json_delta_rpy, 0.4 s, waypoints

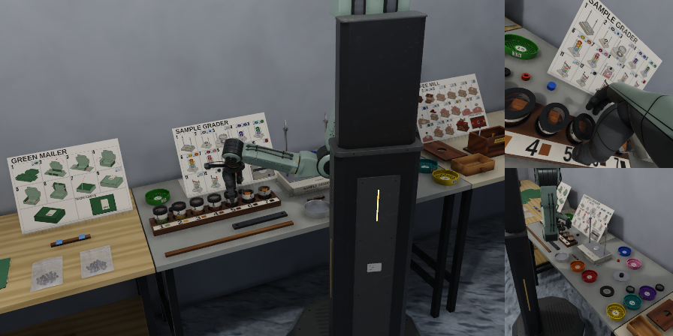R 235 452 78, 1 0 -100, 100 4 1, 81, tips 20 6 149, 31 106 150, 8 105 150, -13 48 79. Base. Camera -1434 398 957, 91 -2 -42, -5 -100 -6

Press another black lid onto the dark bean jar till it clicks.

{"arm": {"position": {"x": 81.1, "y": -53.3, "z": 95.1}, "rotation": {"roll": -0.1, "pitch": 3.7, "yaw": -1.9}, "thumb": {"thumb_x": -0.2, "thumb_y": 0.5, "thumb_z": -0.1}, "index": {"index_x": -0.2, "index_y": 0.1, "index_z": 0.0}, "middle": {"middle_x": 0.0, "middle_y": 0.2, "middle_z": 0.0}, "ring": {"ring_x": -0.2, "ring_y": 0.0, "ring_z": -0.5}}}
